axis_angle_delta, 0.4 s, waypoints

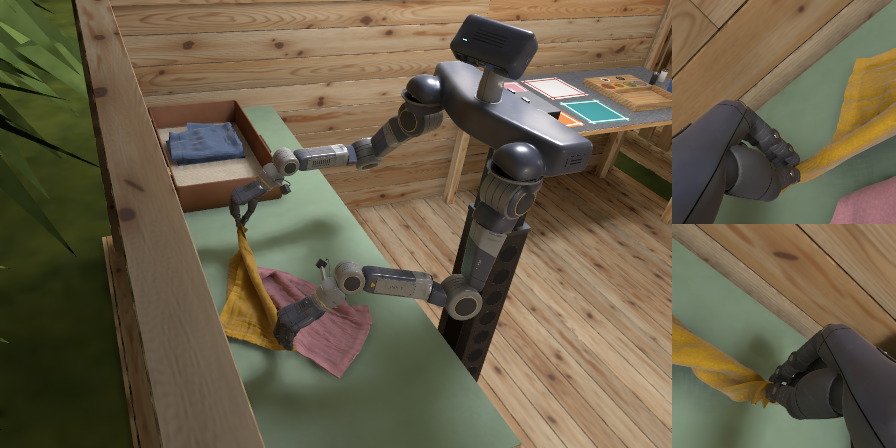R 577 -352 110, 17 1 -99, 99 0 17, 0, tips 20 42 125, 22 55 127, 5 40 122, -13 47 122, -27 49 109. L 588 128 79, 18 -1 -98, -98 3 -18, 0, tips 15 -36 125, 22 -52 126, 6 -51 126, -13 -48 122, -28 -49 109. Base. Camera 950 1087 1165, -36 -73 -58, -92 38 9

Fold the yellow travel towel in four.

right position: -1.2 0.2 -2.3; rotation: -0.01 1.00 0.01 4.0; thumb: 0.2 4.5 -2.9; index: -0.5 -3.2 -1.6; middle: 0.1 -0.6 -0.5; ring: 0.0 0.1 0.0; little: 0.0 0.1 0.0
left position: -3.9 0.4 -2.8; rotation: 0.07 0.92 0.39 4.6; thumb: 0.6 -4.8 -2.9; index: -0.5 3.0 -1.6; middle: -0.1 1.6 -0.9; ring: 0.0 0.0 0.0; little: 0.0 -0.1 0.0
base: 0.0 0.0 0.0
